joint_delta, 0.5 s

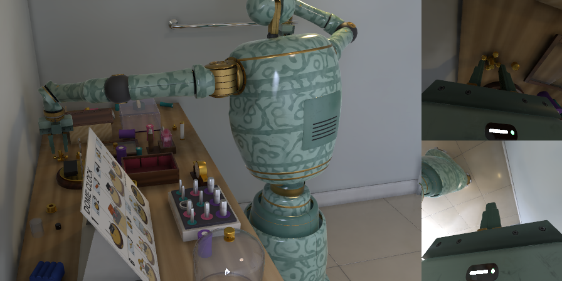R joints 124 75 -82 114 -132 147 -75, 424 -374 1032, -1 1 -100, 86 -52 -1, 0. L joints 97 63 -100 42 127 -91 -13, 529 635 791, 1 0 -100, -33 -95 0, 32. Torso joints 207. Base. Camera -939 1105 1493, 71 -56 -42, -62 -79 1

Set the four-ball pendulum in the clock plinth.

L481492504487498518487500 B500500500
